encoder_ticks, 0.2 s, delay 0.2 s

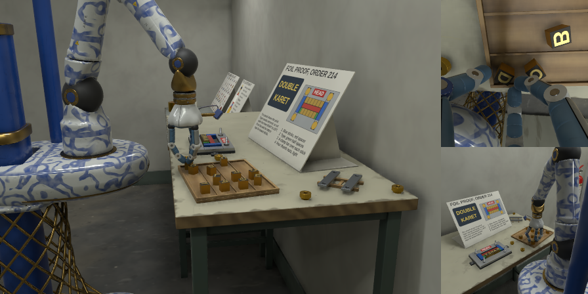R joints 26 10 -1 133 0 37 87, 341 -143 46, -1 0 -100, -41 -91 0, 21, tips 0 -39 147, 7 4 147, -7 4 147. Torso joints 507. Base. Camera 291 -1189 359, 13 96 -26, 99 -14 -2
2347,2159,2040,3563,2049,2475,3042,21,0,-39,147,7,4,147,-7,4,147,507,0,0,2048

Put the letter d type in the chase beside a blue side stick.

2397,2176,2094,3568,2032,2453,3059,21,0,-39,147,7,4,147,-7,4,147,507,0,0,2048
